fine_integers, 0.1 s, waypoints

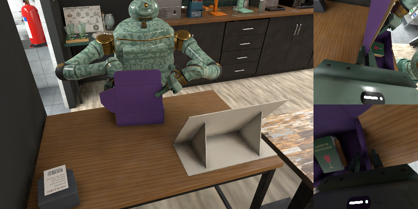R 483 -190 73, 27 -2 -96, -6 -100 0, 33. L 579 16 183, -5 -82 -57, -100 7 -2, 7. Base. Camera 1506 -111 739, -83 11 -55, 14 99 -1
48282,-19027,7350,31008,-976,4203,3324,57872,1597,18258,15675,-16947,8424,688,0,0,0

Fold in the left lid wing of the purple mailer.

48419,-20160,11447,31543,619,4381,3188,57874,1612,18200,15792,-16945,8476,0,-11,-35,13
